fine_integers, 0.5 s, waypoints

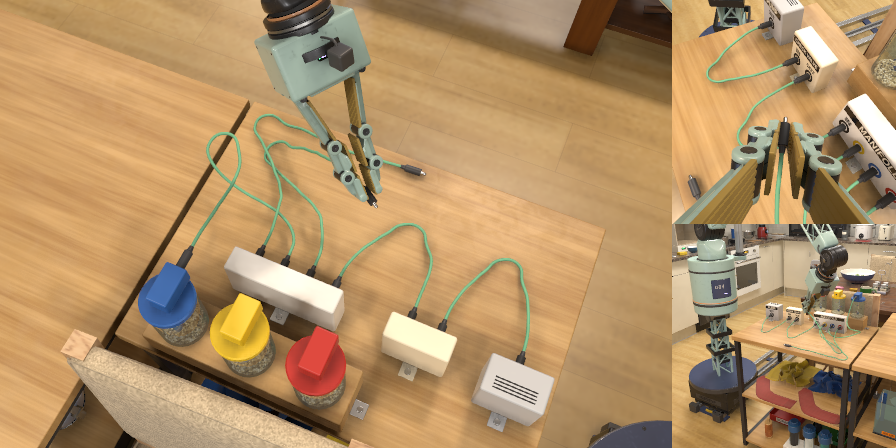R 759 196 914, -60 7 -80, 13 99 -1, 11. Base. Camera 381 518 1795, 36 -25 -90, -63 -78 -3
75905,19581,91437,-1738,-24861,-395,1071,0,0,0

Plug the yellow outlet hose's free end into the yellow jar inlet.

75090,25296,94733,-6409,-24114,-2132,0,-10,13,8
